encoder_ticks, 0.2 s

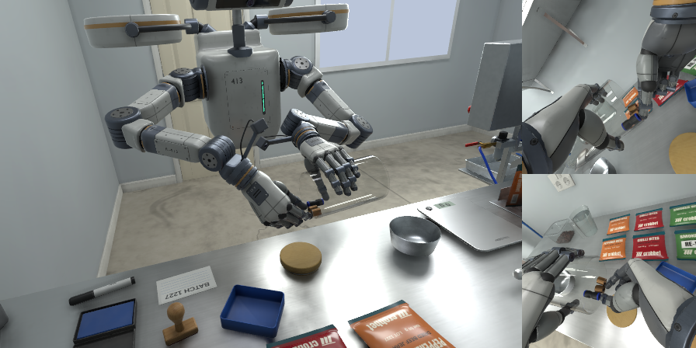R joints 76 40 -87 89 87 -35 69, 526 -1 161, -18 78 -60, 96 0 -28, 3, tips 15 35 124, 15 62 126, 6 43 74, -10 40 66, -22 39 60. L joints 46 27 -61 116 -11 -85 56, 530 61 191, 56 14 -82, -83 9 -55, 94, tips 12 4 124, 21 -108 120, 4 -103 126, -12 -104 123, -28 -105 101. Torso joints 679. Camera 1068 -239 526, -88 24 -42, 29 96 -6
2914,2507,1059,3062,3043,1653,2835,3,15,35,124,15,62,126,6,43,74,-10,40,66,-22,39,60,2576,2352,1357,3372,1923,1086,2687,94,12,4,124,21,-108,120,4,-103,126,-12,-104,123,-28,-105,101,679

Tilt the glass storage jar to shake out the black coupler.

2916,2507,1060,3065,3042,1656,2838,1,15,35,125,16,57,124,6,43,74,-10,40,66,-21,39,59,2557,2363,1370,3377,1923,1110,2715,78,13,-27,125,21,-104,121,5,-80,126,-11,-99,124,-28,-105,101,678
